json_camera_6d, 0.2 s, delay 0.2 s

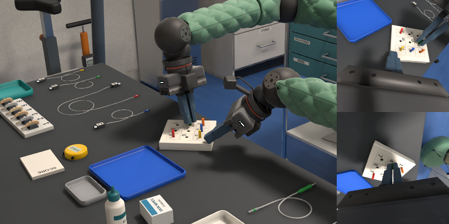R 53 15 1389, 20 96 21, 83 -28 49, 5. L 98 58 1299, -70 53 48, 27 -41 87, 0. Camera 1437, -6 -91 -42
{"right": {"position": [0.053, 0.015, 1.389], "rotation": [-0.523, -0.072, 0.850, 0.828, -0.281, 0.485], "gripper": 0.005}, "left": {"position": [0.098, 0.058, 1.299], "rotation": [-0.656, -0.741, -0.146, 0.275, -0.415, 0.867], "gripper": 0.000}}

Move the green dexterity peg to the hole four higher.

{"right": {"position": [0.051, 0.000, 1.382], "rotation": [-0.523, -0.072, 0.849, 0.828, -0.280, 0.486], "gripper": 0.000}, "left": {"position": [0.097, 0.062, 1.301], "rotation": [-0.662, -0.736, -0.142, 0.275, -0.414, 0.868], "gripper": 0.000}}
